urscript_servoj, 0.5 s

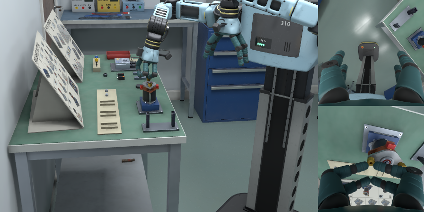R joints 64 93 -66 125 -104 81 157, 406 -407 110, 21 -14 -97, 55 83 0, 8, tips 18 -12 107, 19 12 107, -19 7 108, -19 -8 108. L joints 107 6 -80 83 -74 103 -9, 408 -52 273, 0 0 -100, 0 -100 0, 112, tips 19 66 131, 19 -66 131, -19 -66 131, -19 66 131. Torso joints 745. Base. Camera 1591 556 657, -74 -55 -40, -60 80 2
servoj([1.1100, 1.6271, -1.1526, 2.1805, -1.8140, 1.4181, 2.7372]) # right
rq_move(237) # right
set_thumb([0.018, -0.012, 0.107]) # right
set_index([0.019, 0.012, 0.107]) # right
set_middle([-0.019, 0.007, 0.108]) # right
set_ring([-0.019, -0.008, 0.108]) # right
servoj([1.8620, 0.0994, -1.3955, 1.4531, -1.2993, 1.8011, -0.1598]) # left
rq_move(0) # left
set_thumb([0.019, 0.066, 0.131]) # left
set_index([0.019, -0.066, 0.131]) # left
set_middle([-0.019, -0.066, 0.131]) # left
set_ring([-0.019, 0.066, 0.131]) # left
set_torso([0.745])
set_base([0.000, 0.000, 0.0000])

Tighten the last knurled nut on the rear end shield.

servoj([1.0992, 1.6924, -1.1397, 2.1544, -1.6332, 1.2632, 1.9261]) # right
rq_move(218) # right
set_thumb([0.018, -0.016, 0.108]) # right
set_index([0.019, 0.016, 0.109]) # right
set_middle([-0.019, 0.016, 0.109]) # right
set_ring([-0.019, -0.015, 0.109]) # right
servoj([1.8619, 0.1019, -1.3950, 1.4573, -1.2990, 1.8007, -0.1582]) # left
set_base([0.000, 0.000, 0.0002])
